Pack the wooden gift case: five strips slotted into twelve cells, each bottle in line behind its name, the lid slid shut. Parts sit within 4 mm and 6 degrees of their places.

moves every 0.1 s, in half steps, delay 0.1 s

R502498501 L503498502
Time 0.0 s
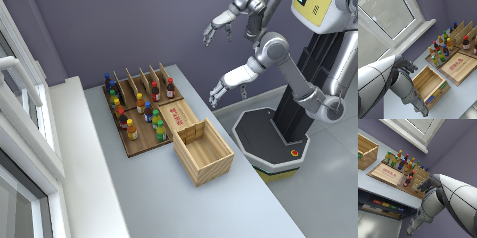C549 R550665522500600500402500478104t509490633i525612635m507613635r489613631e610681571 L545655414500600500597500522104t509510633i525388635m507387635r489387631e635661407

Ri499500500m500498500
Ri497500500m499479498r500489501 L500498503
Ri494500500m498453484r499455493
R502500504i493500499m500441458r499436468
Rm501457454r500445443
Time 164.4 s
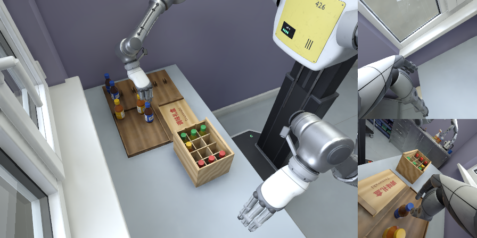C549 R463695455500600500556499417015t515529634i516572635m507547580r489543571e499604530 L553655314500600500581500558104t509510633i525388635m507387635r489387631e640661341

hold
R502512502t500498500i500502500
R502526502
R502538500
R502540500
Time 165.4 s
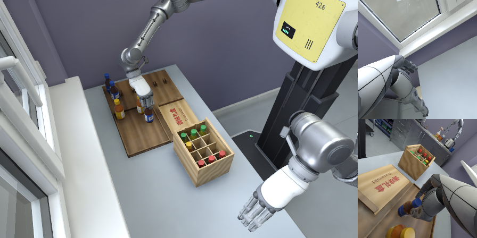C549 R463706455500600500556500417018t515527634i517574635m507547580r489543571e500612527 L553655314500600500581500558104t509510633i525388635m507387635r489387631e640661341

hold
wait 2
Rt500503500i499497500
Rt501506500i500494500
Rt501509500i500491500
Rt500501500i500498500
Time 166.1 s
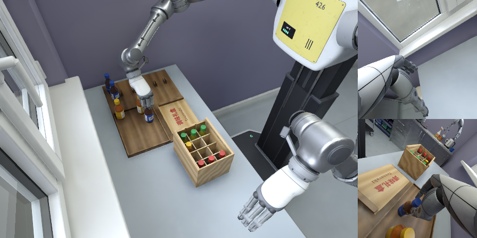C549 R463706455500600500556500417012t515531634i516571635m507547580r489543571e500612527 L553655314500600500581500558104t509510633i525388635m507387635r489387631e640661341

Rt500505499i501494498m500500499r500500499
Rt501512497i502488496m500500496r500500497
Rt501516495i502484495
Rt501516495i502486495r500500497
R502486502t501516495i502484495m500500497r500500497e494490492
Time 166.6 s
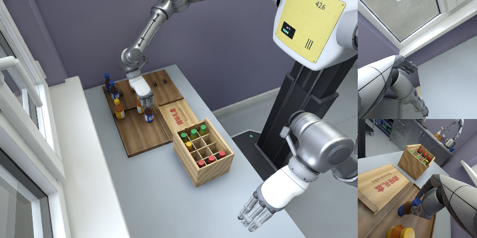C549 R463707455500600500556500417008t516533634i517568635m507547577r489544568e500612527 L553655314500600500581500558104t509510633i525388635m507387635r489387631e640661341

R502468502t501516495m500500497r500500497
R502440500t501516495m500500497r500500497
R504414500500498500500t501516495m500500497r500501497
R508398492500496500500t501516495m500500497r500501497e493442516
R517396481500492500500t501516495m500500497r500501497e492440504
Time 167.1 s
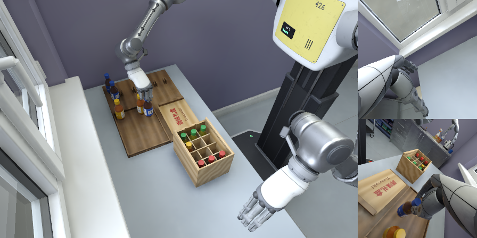C549 R464693455500600500556500417008t516533634i516568635m507548573r489544563e499604530 L553655314500600500581500558104t509510633i525388635m507387635r489387631e640661341

R532410460500490500500t501516495m500500497r500501498e491450487
R550434437500490498500t501516495m500500497e492468473
R563456422500492498500t501516495m500501498r500502499e490478459
R567466416500492498500t501516495m500501498e491486451
R567470416500492500500t501516495e491490445
